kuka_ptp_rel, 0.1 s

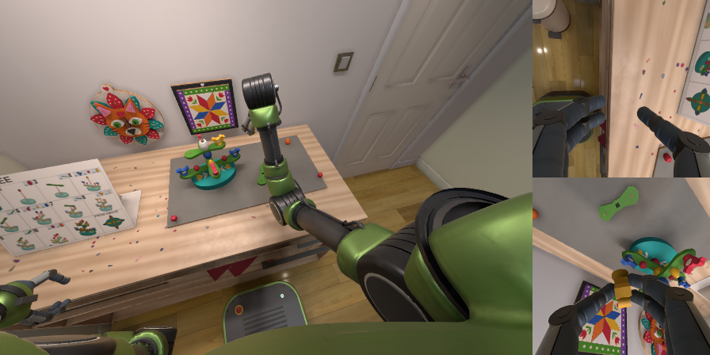R joints -13 41 112 -26 -107 -130, 659 -109 293, 34 26 -90, -69 72 -6, 12, tips 0 -13 146, 12 15 147, -12 16 147. L joints 75 4 134 56 -107 137, 294 530 121, 26 -1 -97, 97 -3 26, 39, tips 0 29 146, 12 -27 146, -12 -27 146. Torso joints 571. Base. Camera 105 -18 718, 58 -16 -80, -26 -97 0

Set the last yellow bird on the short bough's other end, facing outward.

R: PTP_REL {A1 -0.75, A2 1.13, A3 -2.47, A4 6.63, A5 0.90, A6 -2.48}
R: GRIP(0.0)
